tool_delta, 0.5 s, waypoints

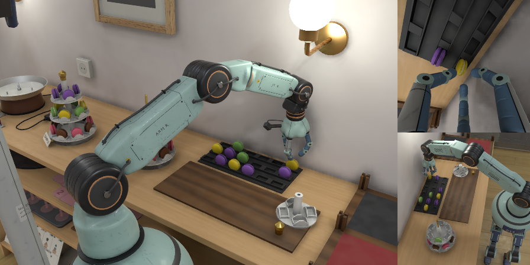R 318 731 1187, 8 99 12, 57 -14 81, 32, tips 0 -24 147, 21 12 147, -21 12 147. Base. Camera 1656, -1 48 88, 100 1 0

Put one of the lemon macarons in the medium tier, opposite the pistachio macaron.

R500499508500500500505t500497500i502501500m498502500 B500500501
